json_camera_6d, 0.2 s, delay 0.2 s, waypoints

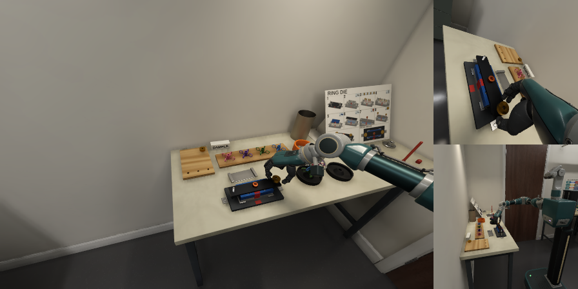R 226 125 610, -2 78 62, -84 -36 41, 38, tips 15 20 124, 24 73 125, 7 74 126, -10 40 66, -21 39 59. Base. Head -11 38. Camera 551, 0 -79 -62
{"arm": {"position": [0.226, 0.125, 0.610], "rotation": [-0.545, 0.515, -0.662, -0.838, -0.355, 0.413], "gripper": 0.038, "thumb": [0.015, 0.020, 0.124], "index": [0.024, 0.073, 0.125], "middle": [0.007, 0.074, 0.126], "ring": [-0.010, 0.040, 0.066], "little": [-0.021, 0.039, 0.059]}, "base": [0.000, 0.000, 0.000], "head": [-0.195, 0.662]}

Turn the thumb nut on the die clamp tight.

{"arm": {"position": [0.226, 0.125, 0.610], "rotation": [0.254, 0.616, -0.746, -0.967, 0.139, -0.214], "gripper": 0.023, "thumb": [0.015, 0.030, 0.124], "index": [0.024, 0.066, 0.126], "middle": [0.007, 0.068, 0.126], "ring": [-0.010, 0.040, 0.066], "little": [-0.021, 0.039, 0.059]}, "base": [0.000, -0.001, 0.001], "head": [-0.193, 0.662]}
